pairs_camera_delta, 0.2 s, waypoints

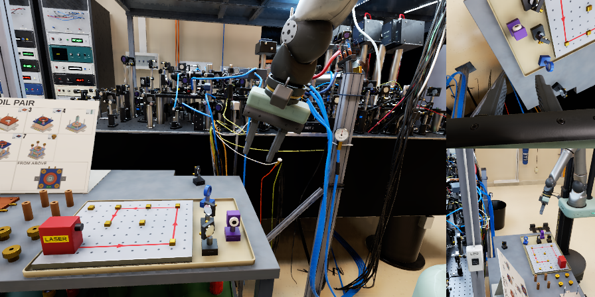R 75 6 473, -25 82 51, -94 -33 7, 40. Camera 334, 4 -96 -27

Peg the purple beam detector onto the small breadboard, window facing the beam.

position x=-25 y=+28 z=-14 rotation rx=+2.6 ry=-4.5 rz=-7.6
